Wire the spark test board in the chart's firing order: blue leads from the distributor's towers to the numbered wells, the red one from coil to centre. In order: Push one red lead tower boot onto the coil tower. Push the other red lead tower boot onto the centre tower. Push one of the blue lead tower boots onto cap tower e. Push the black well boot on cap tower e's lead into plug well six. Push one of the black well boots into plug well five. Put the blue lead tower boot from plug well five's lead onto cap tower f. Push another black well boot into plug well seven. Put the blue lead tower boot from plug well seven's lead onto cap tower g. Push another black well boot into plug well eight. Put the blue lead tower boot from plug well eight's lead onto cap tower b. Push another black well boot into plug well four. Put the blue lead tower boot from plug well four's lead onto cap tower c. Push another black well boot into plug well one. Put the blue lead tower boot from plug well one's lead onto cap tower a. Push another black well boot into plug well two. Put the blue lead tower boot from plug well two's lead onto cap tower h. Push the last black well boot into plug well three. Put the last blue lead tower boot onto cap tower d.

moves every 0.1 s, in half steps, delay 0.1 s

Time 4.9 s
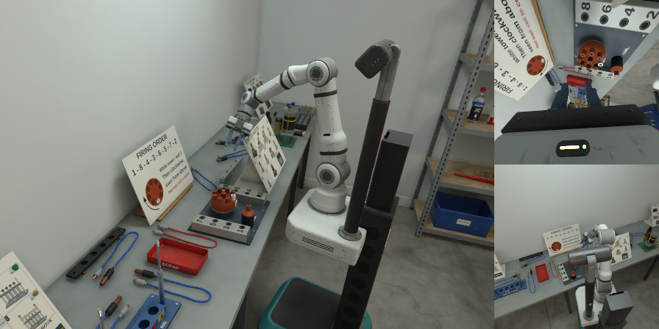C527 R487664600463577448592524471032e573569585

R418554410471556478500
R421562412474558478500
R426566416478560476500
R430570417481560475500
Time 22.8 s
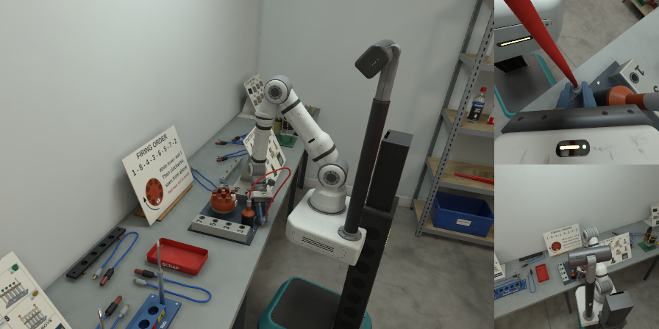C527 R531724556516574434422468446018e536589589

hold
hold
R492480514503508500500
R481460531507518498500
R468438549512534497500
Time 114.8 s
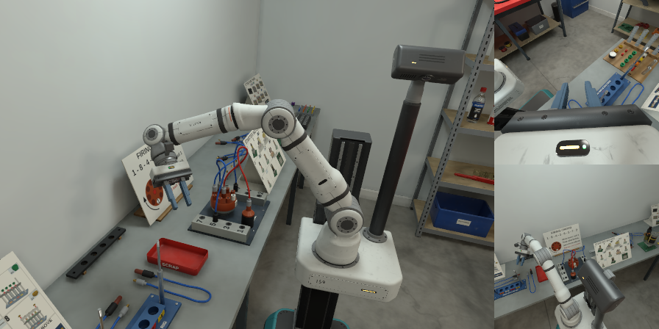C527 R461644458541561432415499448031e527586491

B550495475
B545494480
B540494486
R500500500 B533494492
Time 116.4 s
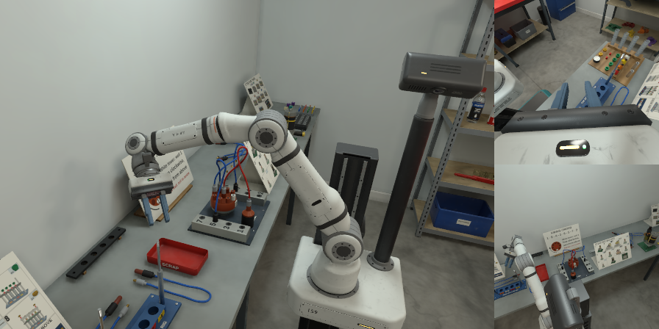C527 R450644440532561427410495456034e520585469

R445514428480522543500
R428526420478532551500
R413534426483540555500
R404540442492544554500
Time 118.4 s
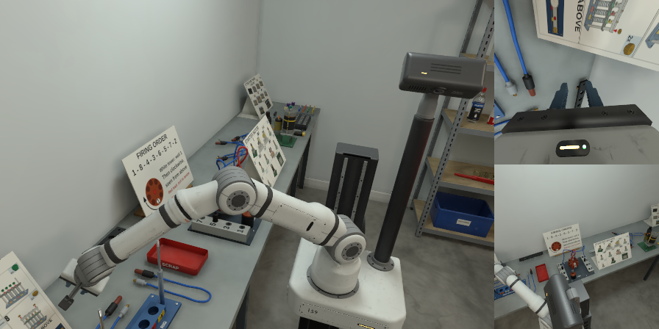C527 R392704436460579545412452505034e497618433

R553552493514530448500
R556544492506528449500
R552536492502522454500
R548528494499516462500
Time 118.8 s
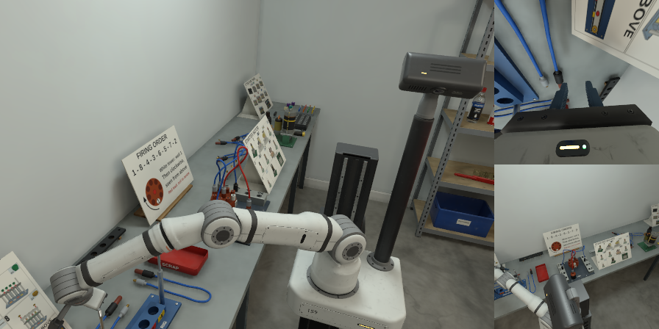C527 R402713434498584555403484520034e489639429

R538524496497512470500
R529522502497508480500
R516514505498504489500
R508504503
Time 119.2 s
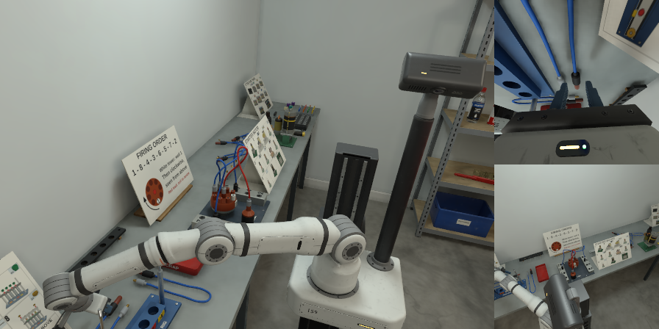C527 R409717434514584553403500526034e487648429

hold
hold
R501522518
R505544534500498500500
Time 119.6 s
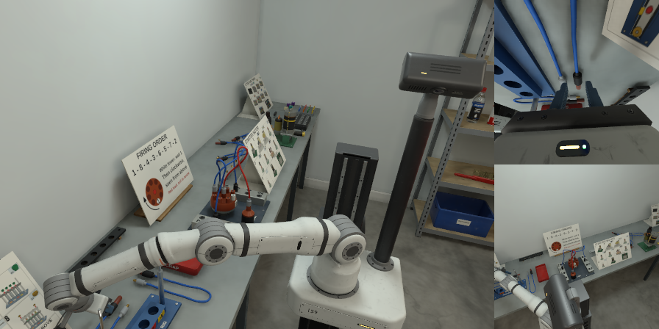C527 R409719435514584553403500526034e487648430

R506550538
R505538526
R504526518
R503518512
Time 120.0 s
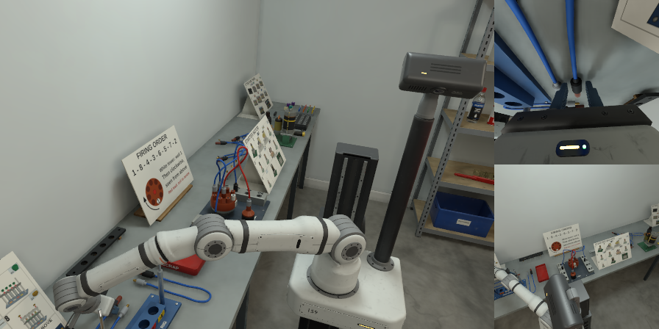C527 R410727441514584553403500525034e486647433

R502508507
hold
hold
R500502503500500500466
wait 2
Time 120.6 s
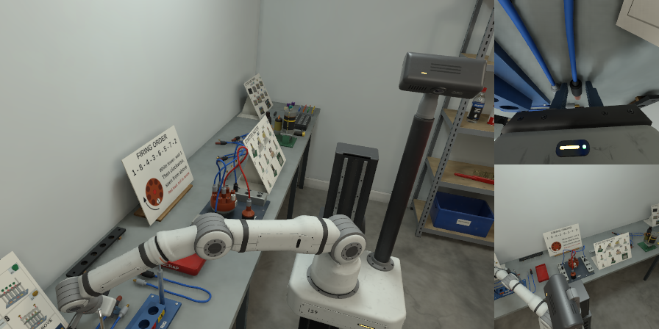C527 R410728442514584553403500525034e486647433

hold
hold
hold
R500502500
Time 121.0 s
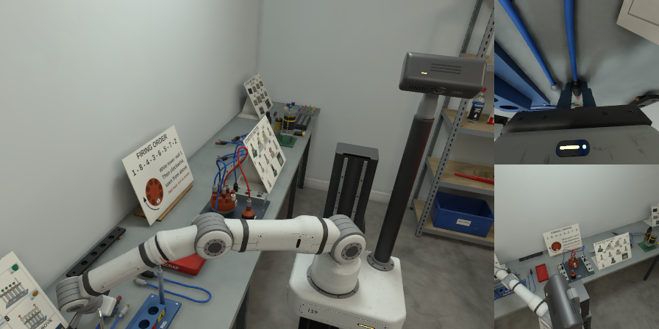C527 R410728442514584553403500525014e486647433

hold
hold
R494482495491500506500
R488462493479502511500
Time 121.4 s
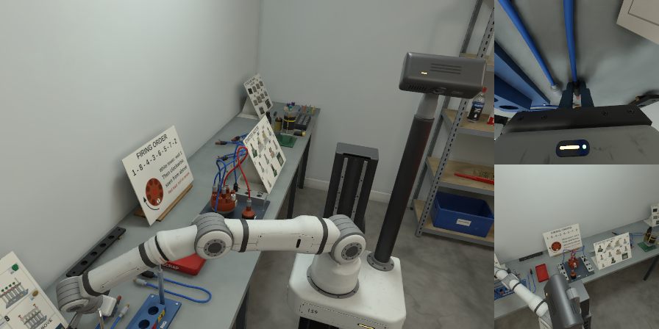C527 R410728442513585551403500525013e487645433

R480436493463504519500
R481426495452508526500
R480410500446514532500
R488398503445520536500
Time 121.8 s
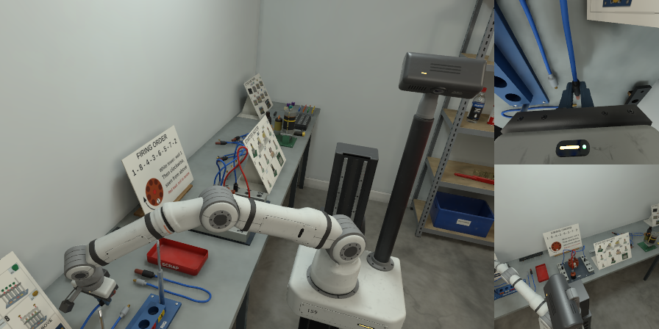C527 R406713441499597524406492532013e492623442

R494386511447524540500
R504380518450530540500
R515378529452536536500
R522378540453540532500
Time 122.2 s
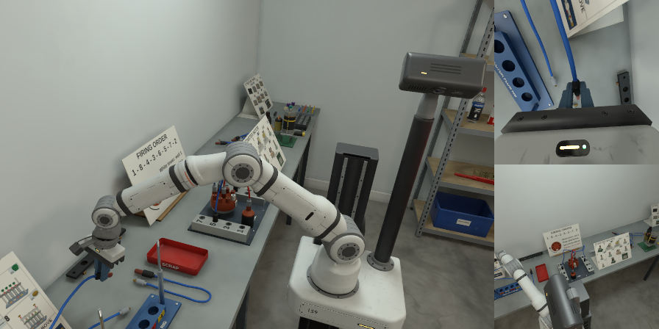C527 R406690444473596491418482555013e507597454

R530382546454544530500
R534386551457546527500
R530396553458548526500
R523404555459550527500
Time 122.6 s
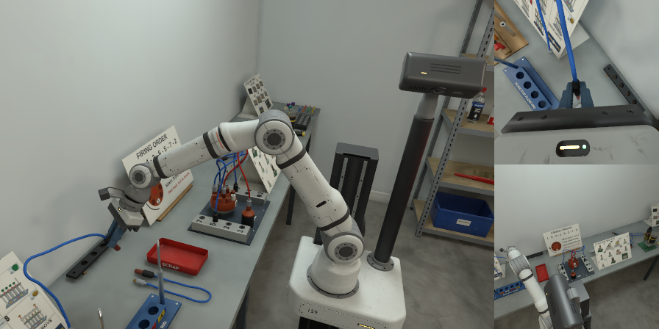C527 R413667454449583476444489582013e527580463

R511414561464554528500
R502420570470556530500
R494430581478558529500
R491442591484560528500
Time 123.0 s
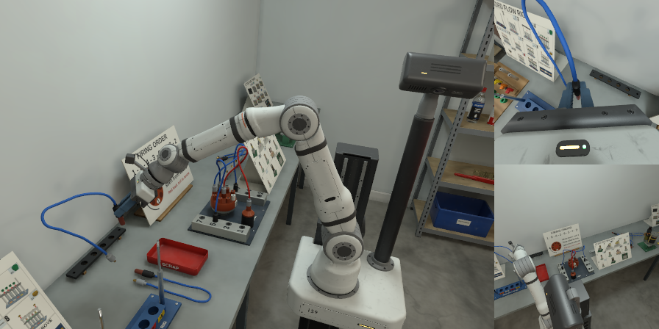C527 R414651468426565484480501598013e541573465

R495454602489564524500
R503464608493566522500
R516474608497566518500
R529482607500566513500
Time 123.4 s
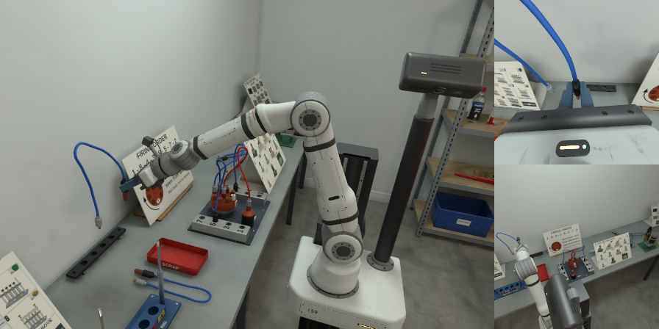C527 R415642490416552517524507597013e546571466

R544494604502566504500
R556502598503566500500
R568510589502564497500
R576512578503560492500
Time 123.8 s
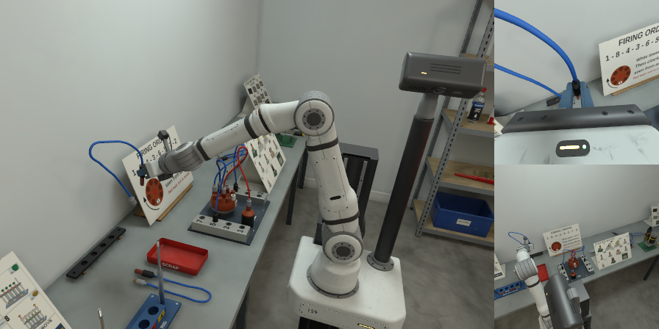C527 R426642510432550553564507576013e548570465

R577512561503552490500
R572510547501546488500
R559504535500534493500
R543496526500524493500
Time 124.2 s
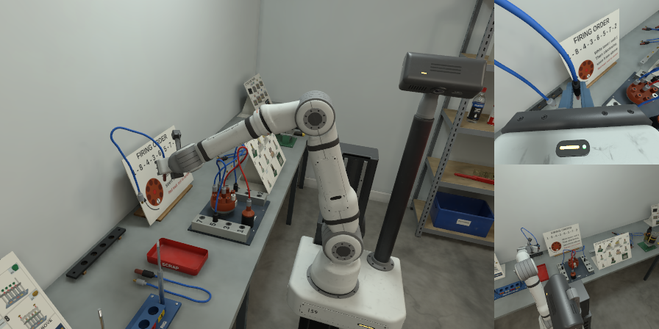C527 R441645521456554572586502552013e548570465

R522494514501512496500
R506496505
hold
hold
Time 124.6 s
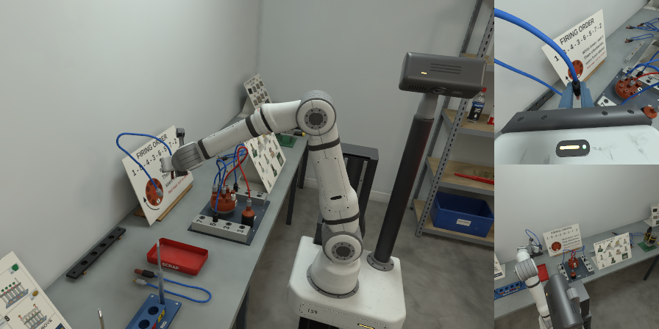C527 R444644523461555574588500547013e549570465

hold
hold
hold
hold
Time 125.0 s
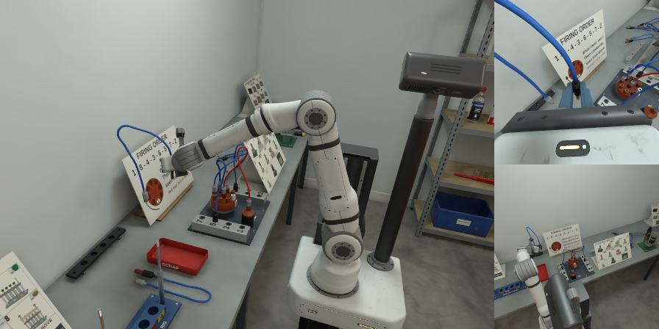C527 R444644522461554574588500547013e549570465

R500500500
hold
B495500500
B486500500
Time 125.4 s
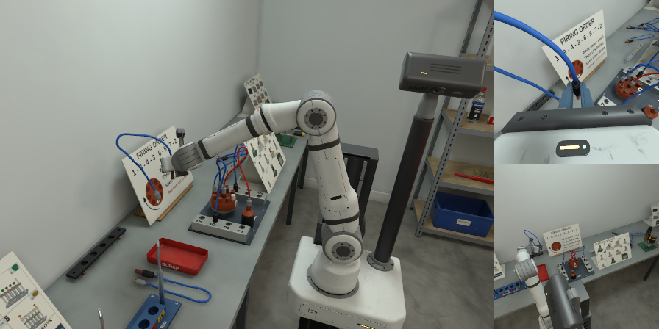C527 R444644523461554574588500547013e549570466

B475500500
B466500500
B458500500
B453500500
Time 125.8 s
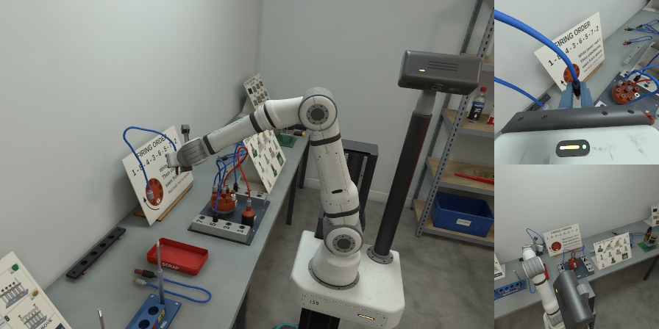C527 R448644535461554574588500547013e553570478

B449500500
B448500500
B450500500
B455500500
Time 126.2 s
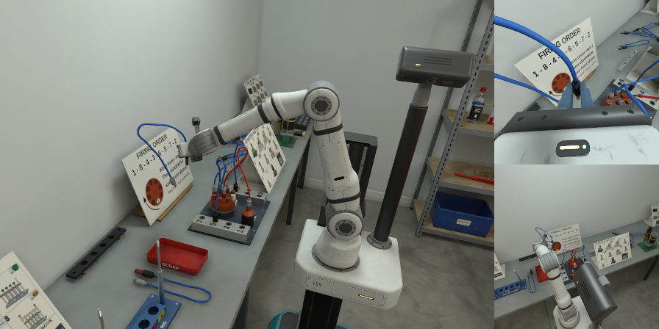C527 R454644555461555574588500547013e559570498

B461500500
B469500500
B479500500
B490500500
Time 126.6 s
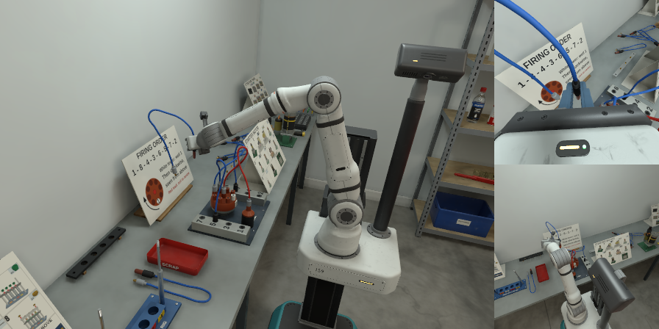C527 R458644568460555574588500547013e562570510

hold
hold
hold
hold
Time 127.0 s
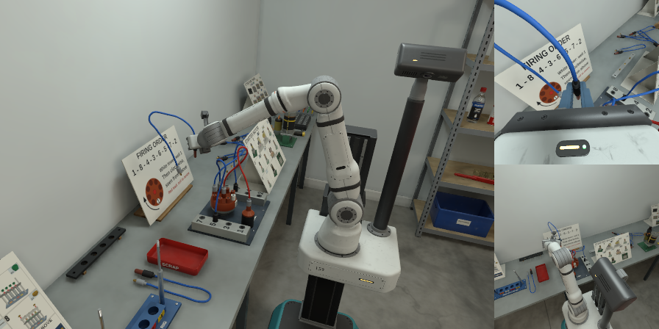C527 R458644568461554574588500547013e563570511

hold
hold
hold
hold
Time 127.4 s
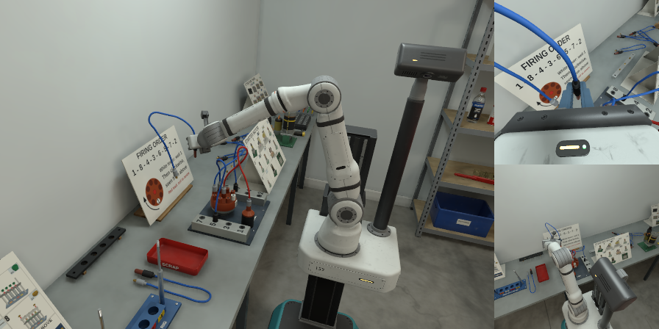C527 R458644568461554574588500547013e563570511

hold
hold
hold
hold
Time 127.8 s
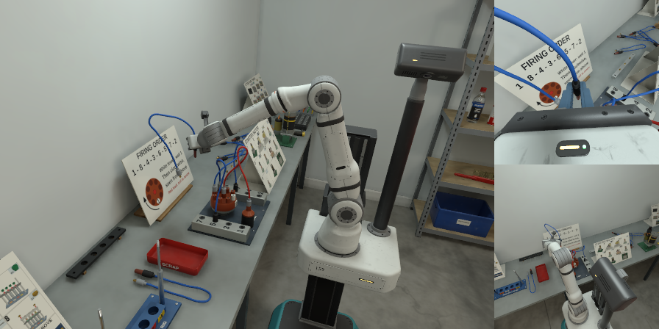C527 R458644568461554574588500547013e563570511

hold
hold
hold
hold
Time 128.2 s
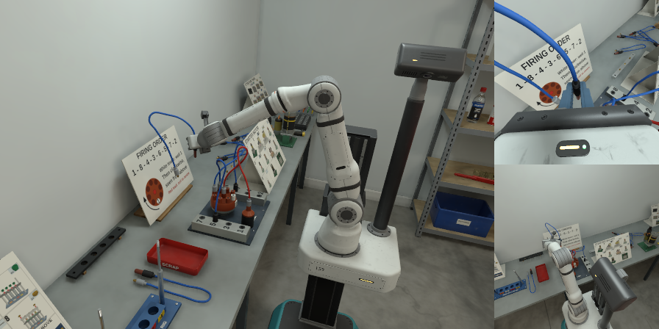C527 R458644568461554574588500547013e563570511

hold
hold
hold
hold
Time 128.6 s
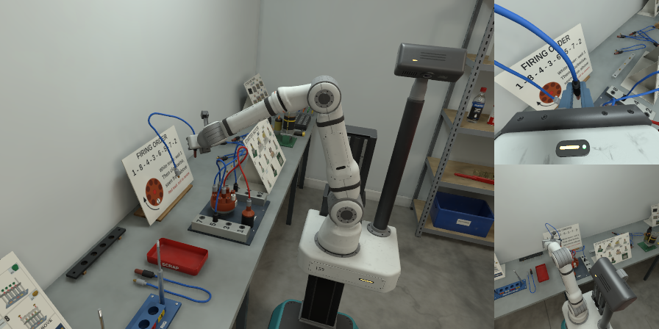C527 R458644568461554574588500547013e563570511

hold
hold
hold
hold
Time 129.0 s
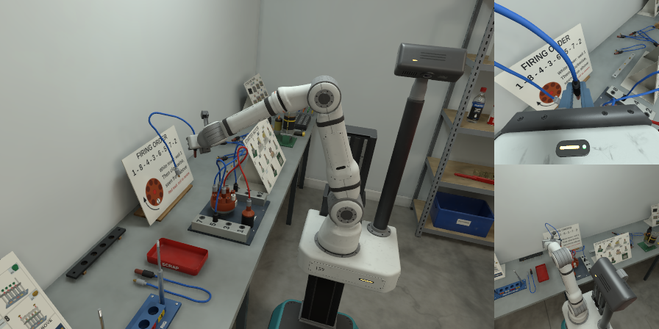C527 R458644568461554574588500547013e563570511

hold
hold
hold
hold
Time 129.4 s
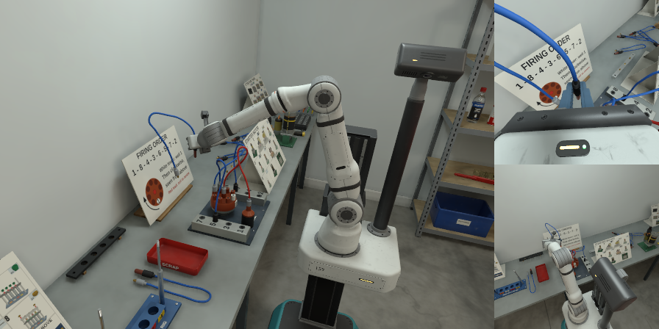C527 R458644568461554574588500547013e563570511

hold
hold
hold
hold
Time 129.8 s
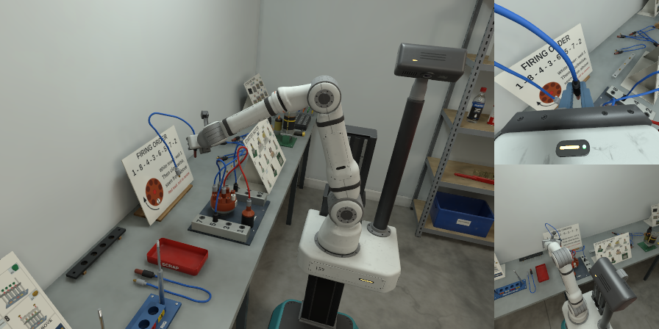C527 R458644568461554574588500547013e563570511

hold
hold
R502498484506506502500
R505502466513510503500
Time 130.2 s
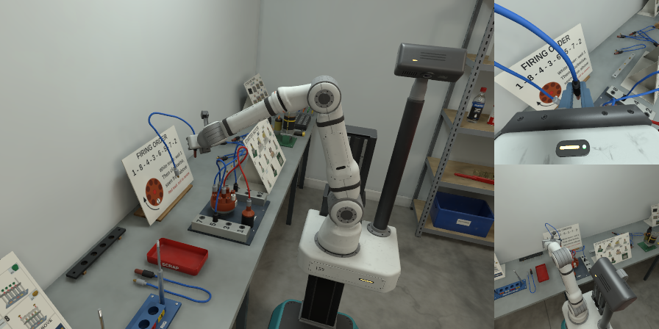C527 R458644567461554575589499546013e562570510

R505532451520514503500
R503568447524512501500
R502600448523508500500
R502614454517502501500
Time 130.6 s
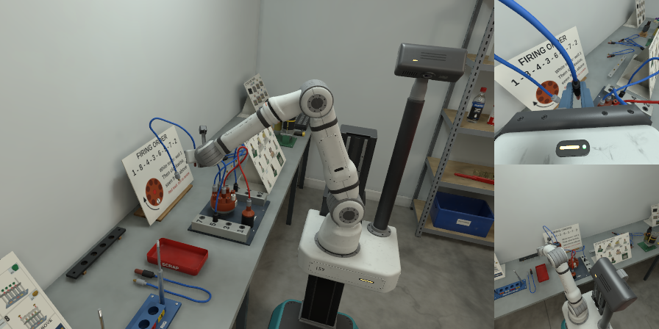C527 R458656557467541585592494539013e551574506

R508622466506496502500
R511626478496490502500
R520624490486490502500
R528618493478490499500
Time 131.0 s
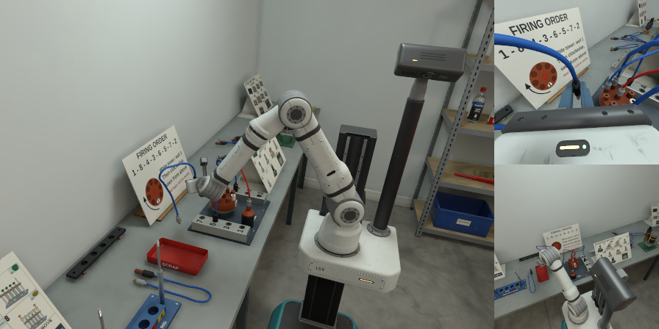C527 R461681552462540583590495543013e538582504

R529604495477494497500
R528586496477496497500
R520566497484498498500
R514546498491498498500
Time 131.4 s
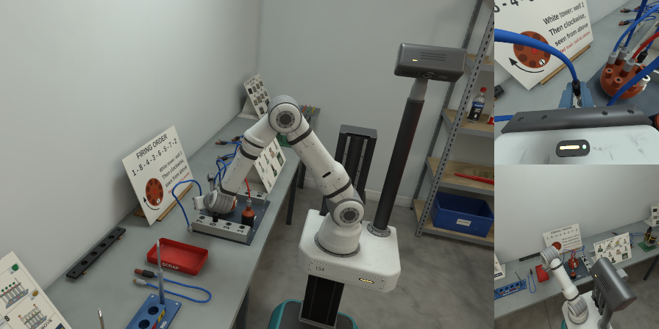C527 R466699551460553575589500546013e533586506

R507526498496500499500
hold
hold
hold
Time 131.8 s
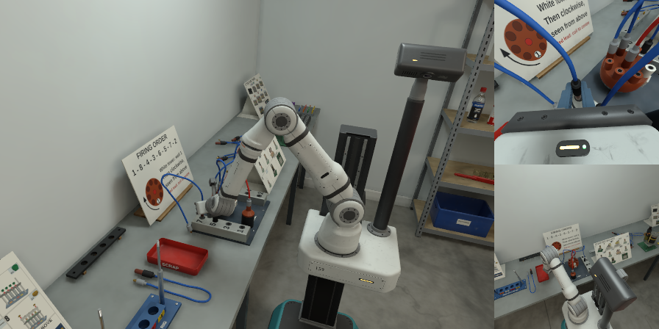C527 R467702551461554574589501546017e531587506

hold
hold
hold
R500498503
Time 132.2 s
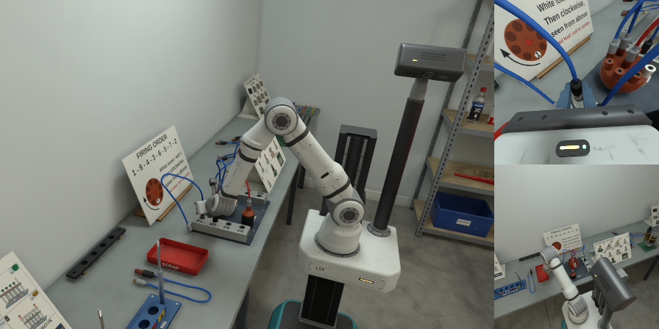C527 R467702551461554574589501546020e531587506

hold
hold
hold
hold
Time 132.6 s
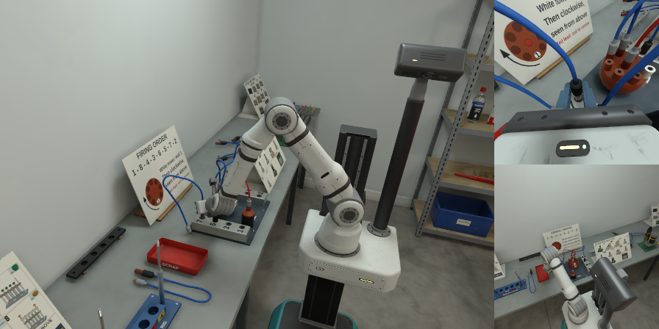C527 R467702551461554574589501546020e531587506

hold
hold
hold
hold
